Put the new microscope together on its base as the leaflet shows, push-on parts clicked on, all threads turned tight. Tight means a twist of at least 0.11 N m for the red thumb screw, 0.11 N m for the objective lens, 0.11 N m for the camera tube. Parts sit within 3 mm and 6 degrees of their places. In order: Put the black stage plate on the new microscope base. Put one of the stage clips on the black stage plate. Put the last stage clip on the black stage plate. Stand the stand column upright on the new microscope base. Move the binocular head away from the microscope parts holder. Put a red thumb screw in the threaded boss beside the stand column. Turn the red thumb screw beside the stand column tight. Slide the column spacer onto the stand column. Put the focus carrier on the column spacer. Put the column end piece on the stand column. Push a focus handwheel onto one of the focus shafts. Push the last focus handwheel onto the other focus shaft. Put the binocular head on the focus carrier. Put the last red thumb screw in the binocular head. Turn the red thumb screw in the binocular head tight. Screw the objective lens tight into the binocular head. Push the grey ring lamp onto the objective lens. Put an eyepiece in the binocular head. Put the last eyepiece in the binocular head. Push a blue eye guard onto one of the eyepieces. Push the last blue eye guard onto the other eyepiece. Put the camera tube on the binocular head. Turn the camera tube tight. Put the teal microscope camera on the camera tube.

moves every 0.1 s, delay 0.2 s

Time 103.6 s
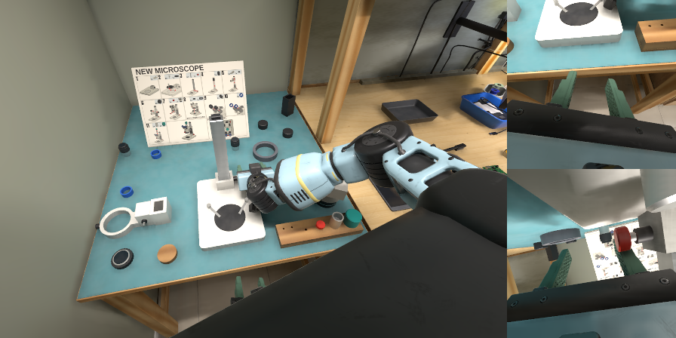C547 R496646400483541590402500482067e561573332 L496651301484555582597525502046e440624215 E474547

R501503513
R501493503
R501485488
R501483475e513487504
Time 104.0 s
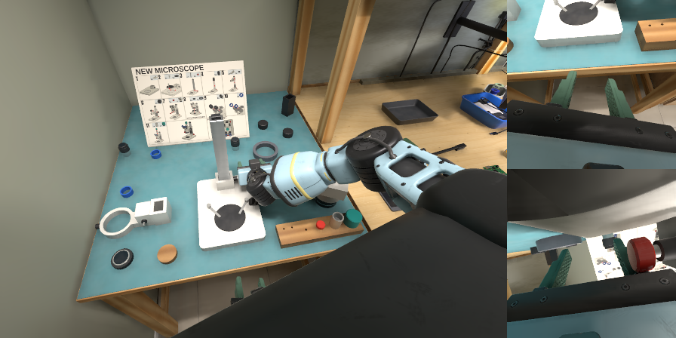C547 R497647404484541590402500482067e559573332 L496651300484555582597525502046e440624215 E474547

R502486469e513489503
R502491471
R502501481
R500507495
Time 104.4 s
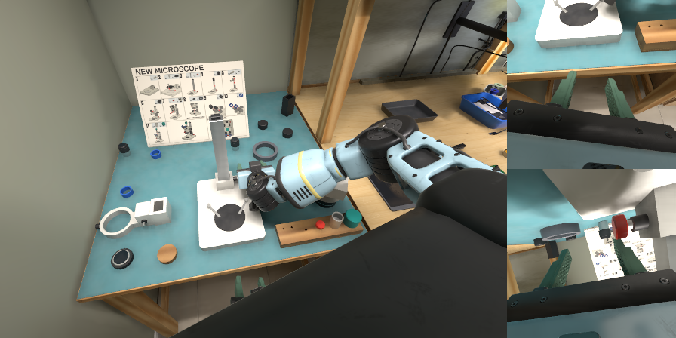C547 R497641391483541590402500482067e565570333 L496651301484555582597525502046e440624215 E474547

R499511508
R499511518
R499513521
R500513521
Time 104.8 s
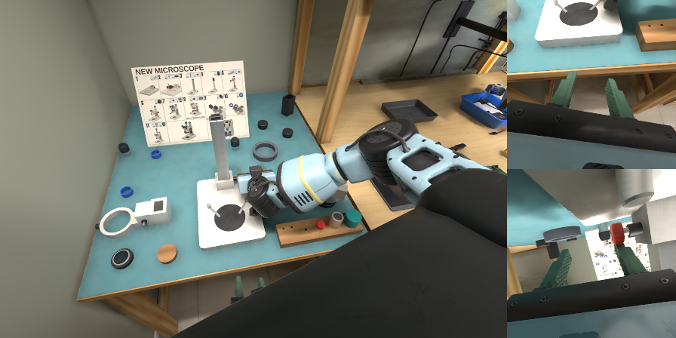C547 R497644395483540590402500482067e563572333 L496651301484555582597525502046e440624215 E474547

R501514521
R500513520
R500509511
L500500501
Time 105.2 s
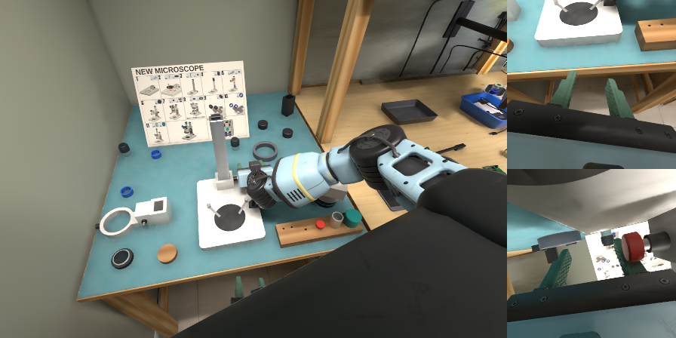C547 R496648403483541590402499482067e558575332 L496651301484555582597525502046e439624215 E474547

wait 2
R500499502
R500494502
R500486491
R501483477e512487505
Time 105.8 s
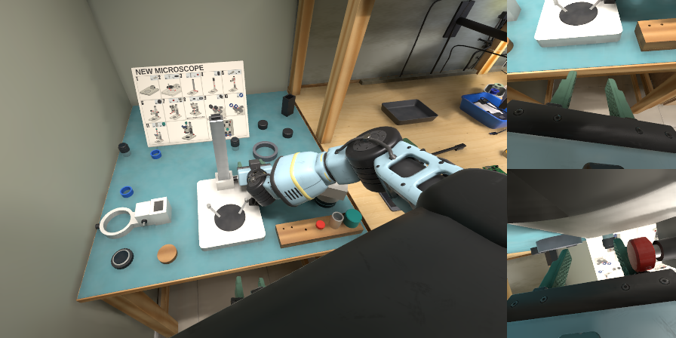C547 R497648404483542589402500482067e559574332 L496651301484555582597525502046e440624215 E474547

R502485469
R502490469
R502502478
R502513490
